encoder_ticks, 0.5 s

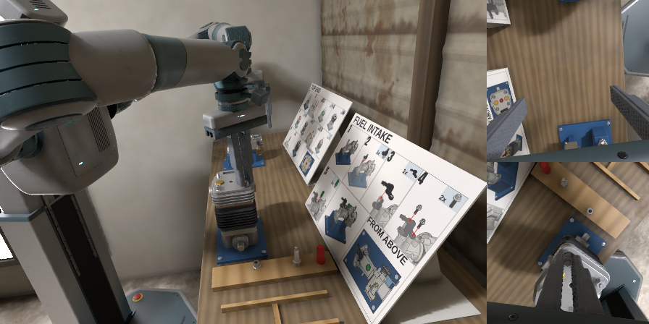R joints 109 29 -102 103 -75 83 119, 587 -107 192, 1 1 -100, -74 -67 -1, 12. L joints 115 41 -104 112 -72 85 -8, 547 198 223, 0 -1 -100, -97 -25 0, 126. Torso joints 682. Base. Camera 730 -701 493, -21 89 -39, 98 18 -13
3292,2375,884,3216,1200,2995,3403,12,3362,2516,862,3320,1234,3020,1955,126,682,0,0,2048

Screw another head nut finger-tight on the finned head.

3301,2374,871,3218,1205,2986,3560,0,3362,2516,862,3320,1234,3020,1956,126,682,0,0,2048
